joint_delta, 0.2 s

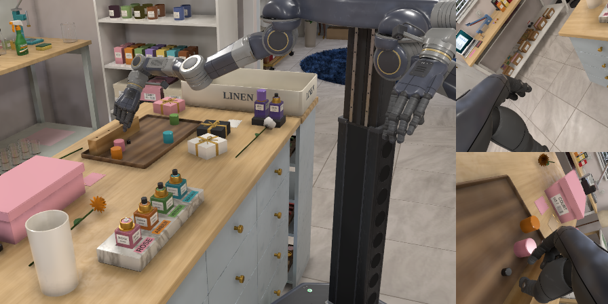R joints 55 69 65 31 -17 -93 -129, 398 -683 72, 20 -20 -96, 77 64 3, 12, tips 15 28 124, 15 66 125, 6 43 75, -10 40 66, -21 39 59. L joints 92 78 -43 113 86 -102 13, 356 398 350, 0 0 -100, -100 0 0, 96, tips 15 12 123, 21 -106 124, 4 -106 125, -13 -107 122, -28 -104 102. Torso joints 693. Base. Camera 1259 903 737, -59 -70 -40, -75 66 -3

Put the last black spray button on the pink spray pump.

R507485498481506528488499t500500500i500500500m500500500r500500500l501499499 B500500500
